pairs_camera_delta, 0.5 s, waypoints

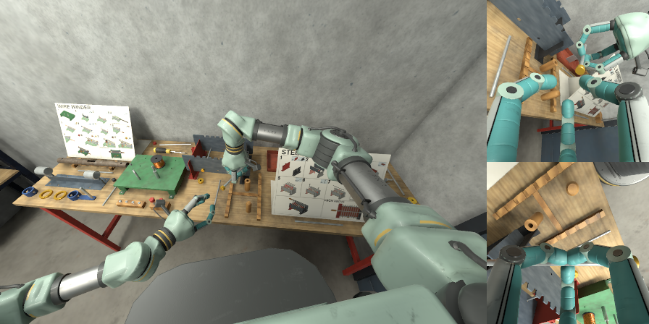R -28 60 664, 0 69 72, -92 29 -28, 1, tips 0 -7 130, 5 2 130, -12 6 130. L -128 139 580, 54 -44 72, 12 -81 -58, 34, tips 0 25 146, 22 -12 146, -22 -13 147. Base. Camera 1522, 0 -69 -72

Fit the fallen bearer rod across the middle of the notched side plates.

R: rotation rx=+0.1 ry=+0.0 rz=+0.1 grip=+13 thumb thumb_x=+0 thumb_y=+18 thumb_z=-15 index index_x=-24 index_y=-13 index_z=-26 middle middle_x=+24 middle_y=-13 middle_z=-25 | L: position x=+18 y=-10 z=+1 rotation rx=-0.4 ry=+0.5 rz=+0.8 grip=+1 thumb thumb_x=+0 thumb_y=-1 thumb_z=+0 index index_x=+0 index_y=+0 index_z=+0 middle middle_x=+0 middle_y=+0 middle_z=+0 | base forward=-1 left=-1 turn_left=+0.0
